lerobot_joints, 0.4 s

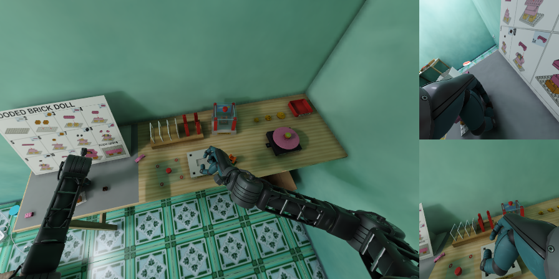R joints 16 40 -51 128 -3 -60 112, 471 -43 920, 31 67 -67, 91 -42 0, 13, tips 18 27 106, 18 67 108, 7 43 74, -10 40 66. L joints 27 32 -24 67 3 -94 104, 544 495 756, 0 0 -100, 12 -99 0, 4, tips 17 -32 106, 18 -60 108, 7 -43 74, -10 -40 66. Torso joints 368. Base. Head -13 60. Camera 225 -15 1516, 49 -11 -87, -23 -97 0
{"right_j1.pos": 16.1, "right_j2.pos": 40.2, "right_j3.pos": -51.4, "right_j4.pos": 127.5, "right_j5.pos": -3.3, "right_j6.pos": -60.0, "right_j7.pos": 111.8, "right_grip.pos": 13, "right_thumb_x.pos": 17.7, "right_thumb_y.pos": 27.3, "right_thumb_z.pos": 106.5, "right_index_x.pos": 17.7, "right_index_y.pos": 66.9, "right_index_z.pos": 107.5, "right_middle_x.pos": 6.5, "right_middle_y.pos": 43.5, "right_middle_z.pos": 74.0, "right_ring_x.pos": -10.2, "right_ring_y.pos": 40.5, "right_ring_z.pos": 66.0, "left_j1.pos": 27.3, "left_j2.pos": 32.1, "left_j3.pos": -24.3, "left_j4.pos": 67.2, "left_j5.pos": 2.6, "left_j6.pos": -94.4, "left_j7.pos": 103.9, "left_grip.pos": 5, "left_thumb_x.pos": 17.1, "left_thumb_y.pos": -32.4, "left_thumb_z.pos": 106.3, "left_index_x.pos": 18.1, "left_index_y.pos": -60.2, "left_index_z.pos": 107.6, "left_middle_x.pos": 6.6, "left_middle_y.pos": -43.4, "left_middle_z.pos": 74.3, "left_ring_x.pos": -10.1, "left_ring_y.pos": -39.8, "left_ring_z.pos": 66.0, "t1.pos": 368.4, "forward.pos": 0.0, "left.pos": 0.0, "turn_left.pos": 0.0, "pan.pos": -13.0, "tilt.pos": 60.1}

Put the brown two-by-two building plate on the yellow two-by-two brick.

{"right_j1.pos": 16.1, "right_j2.pos": 40.3, "right_j3.pos": -51.4, "right_j4.pos": 127.6, "right_j5.pos": -3.3, "right_j6.pos": -60.0, "right_j7.pos": 111.8, "right_grip.pos": 13, "right_thumb_x.pos": 17.7, "right_thumb_y.pos": 26.7, "right_thumb_z.pos": 106.3, "right_index_x.pos": 17.7, "right_index_y.pos": 66.9, "right_index_z.pos": 107.5, "right_middle_x.pos": 6.5, "right_middle_y.pos": 43.5, "right_middle_z.pos": 74.1, "right_ring_x.pos": -10.2, "right_ring_y.pos": 40.5, "right_ring_z.pos": 66.1, "left_j1.pos": 27.3, "left_j2.pos": 32.0, "left_j3.pos": -24.4, "left_j4.pos": 67.1, "left_j5.pos": 2.7, "left_j6.pos": -94.3, "left_j7.pos": 103.9, "left_grip.pos": 0, "left_thumb_x.pos": 18.0, "left_thumb_y.pos": -36.9, "left_thumb_z.pos": 103.8, "left_index_x.pos": 19.0, "left_index_y.pos": -55.3, "left_index_z.pos": 105.7, "left_middle_x.pos": 6.6, "left_middle_y.pos": -43.4, "left_middle_z.pos": 71.3, "left_ring_x.pos": -10.1, "left_ring_y.pos": -40.3, "left_ring_z.pos": 63.5, "t1.pos": 368.3, "forward.pos": 0.0, "left.pos": 0.0, "turn_left.pos": 0.0, "pan.pos": -13.0, "tilt.pos": 60.0}
